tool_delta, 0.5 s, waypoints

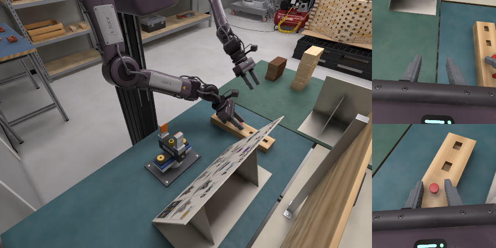R 232 604 642, 71 68 -17, -24 0 -97, 38. L 319 518 822, 53 68 -51, -69 0 -72, 45. Base. Camera 1455, -1 68 73, 100 2 0

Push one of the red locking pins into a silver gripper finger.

R504500497500500500462 L500500500 B500500500
